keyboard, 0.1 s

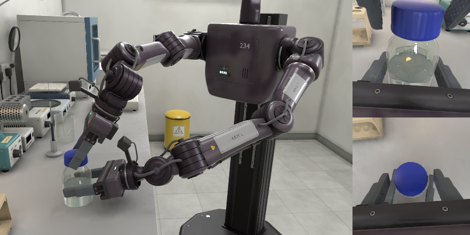R -224 315 680, -53 84 -12, -22 0 98, 70. L -232 388 680, -98 20 2, 2 0 100, 68. Camera 436, 1 30 95, 100 -3 0

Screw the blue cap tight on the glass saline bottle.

R> r1 q4 L> x10
